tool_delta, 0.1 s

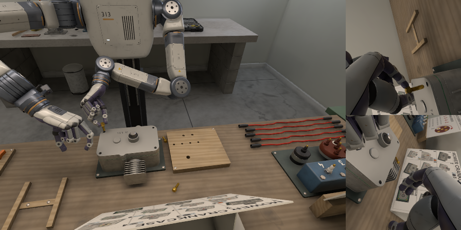R -285 437 371, 12 93 -36, 99 -9 10, 57, tips 15 10 124, 24 83 125, 7 83 126, -10 40 66, -22 39 59. L -252 456 503, 50 62 -60, 77 -1 63, 3, tips 16 -33 125, 16 -58 125, 7 -44 67, -10 -41 60, -21 -41 54. Base. Camera 604, 2 63 77, 100 -3 0

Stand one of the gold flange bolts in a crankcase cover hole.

R500500500500500500501t500500500i500500500m500501499r500501499l500500500 L501500501500501500498t500495499i501505498m500500500r500500500l500500500 B500500500
